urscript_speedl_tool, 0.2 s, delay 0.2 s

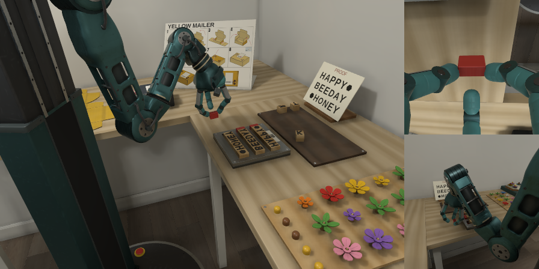R -1 398 868, 2 98 20, -96 -4 29, 27, tips 0 -23 152, 21 12 153, -16 9 151. Base. Camera 1317, -4 49 87, 100 9 0

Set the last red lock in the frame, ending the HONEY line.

speedl(in_tool([0.083, -0.076, -0.006, 0.10, -0.04, -0.11]), a=5)
rq_move(234)
set_thumb([0.000, 0.000, 0.000])
set_index([0.000, 0.000, 0.000])
set_middle([0.000, 0.000, 0.000])
set_base([0.000, 0.000, 0.00])
